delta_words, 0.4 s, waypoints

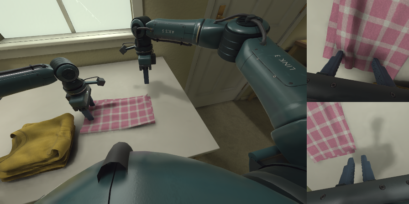R -32 340 440, 4 99 -13, -8 13 99, 16. L -274 414 314, 0 100 0, 25 0 -97, 66. Base. Head -14 48. Camera 1228, 0 75 66, 100 0 0

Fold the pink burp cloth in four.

R right 0 L left 1 down 1 away 3 tipaway 0 open 20 B500500500
